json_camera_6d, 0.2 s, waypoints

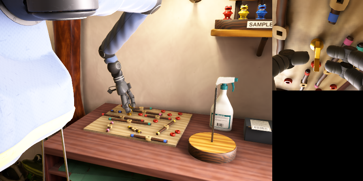R -31 112 1421, 33 92 22, 15 -28 95, 28, tips 0 -26 159, 15 24 160, -15 24 160. Base. Camera 524, 0 -96 -27
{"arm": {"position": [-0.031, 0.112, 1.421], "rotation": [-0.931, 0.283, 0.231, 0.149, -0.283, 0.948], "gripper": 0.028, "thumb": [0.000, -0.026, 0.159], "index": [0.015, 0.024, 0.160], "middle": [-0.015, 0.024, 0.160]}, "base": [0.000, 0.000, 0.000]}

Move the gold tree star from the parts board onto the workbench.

{"arm": {"position": [-0.032, 0.109, 1.421], "rotation": [-0.931, 0.283, 0.230, 0.149, -0.283, 0.948], "gripper": 0.020, "thumb": [0.000, -0.022, 0.159], "index": [0.015, 0.019, 0.160], "middle": [-0.015, 0.019, 0.160]}, "base": [0.000, 0.000, 0.000]}
